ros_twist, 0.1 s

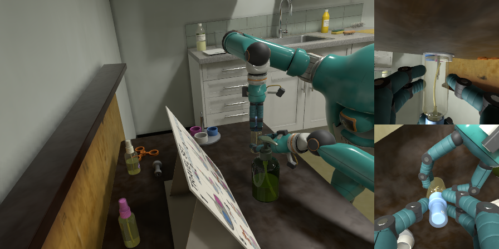R 400 -206 142, 0 -3 -100, 74 68 -2, 15, tips 0 -17 145, 12 15 146, -12 16 147. L 401 -200 74, 5 -94 -35, 100 5 0, 28, tips 0 23 144, 12 -22 146, -12 -23 147. Base. Camera 1008 403 527, -45 -80 -39, -84 53 -11

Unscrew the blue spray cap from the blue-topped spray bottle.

right_twist: {linear: {x: 0.000, y: 0.000, z: 0.000}, angular: {x: 0.00, y: 0.00, z: 0.00}}
right_gripper: {position: 0.018}
right_thumb: {thumb_x: 0.000, thumb_y: -0.013, thumb_z: 0.002}
right_index: {index_x: 0.000, index_y: 0.015, index_z: 0.004}
right_middle: {middle_x: 0.000, middle_y: 0.015, middle_z: 0.004}
left_twist: {linear: {x: 0.000, y: 0.000, z: 0.000}, angular: {x: 0.00, y: 0.00, z: 0.00}}
left_gripper: {position: 0.013}
left_thumb: {thumb_x: 0.000, thumb_y: 0.000, thumb_z: 0.000}
left_index: {index_x: 0.000, index_y: 0.000, index_z: 0.000}
left_middle: {middle_x: 0.000, middle_y: 0.000, middle_z: 0.000}
cmd_vel: {linear: {x: 0.000, y: 0.000}, angular: {z: 0.00}}
